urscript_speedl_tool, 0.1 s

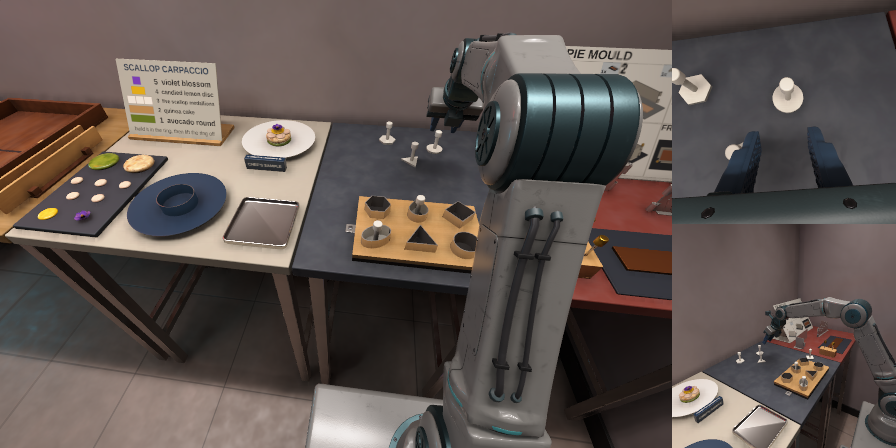R 273 372 695, 10 84 53, 98 0 -18, 40. Base. Camera 486, 0 72 69, 100 0 0

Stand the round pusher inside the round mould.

speedl(in_tool([0.074, 0.024, 0.136, 0.07, 0.00, -0.06]), a=5)
rq_move(162)
set_base([0.000, 0.000, 0.00])
